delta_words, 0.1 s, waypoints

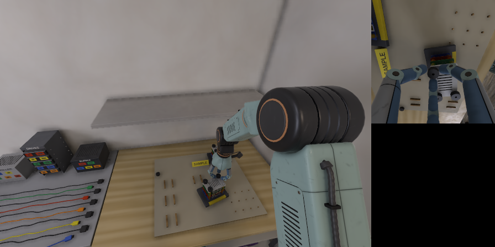R 164 616 450, 0 100 1, -25 1 -97, 27, tips 0 -22 146, 18 11 146, -19 11 147. Base. Camera 734, 0 56 83, 100 0 0

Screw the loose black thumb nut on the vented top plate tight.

R right 0 ccw 5 close 1t500500500i500500500m500500500 B501499500
